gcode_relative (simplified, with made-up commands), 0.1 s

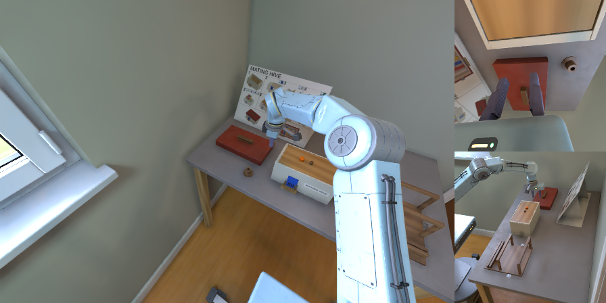R 578 377 110, 6 -4 -100, -99 -11 -5, 37. Base. Camera 8 228 641, 59 38 -72, 54 -84 0

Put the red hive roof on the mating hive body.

G91 G1 X4.0 Y22.9 Z-5.3 A3.4 B0.7 C-1.3 S36.6
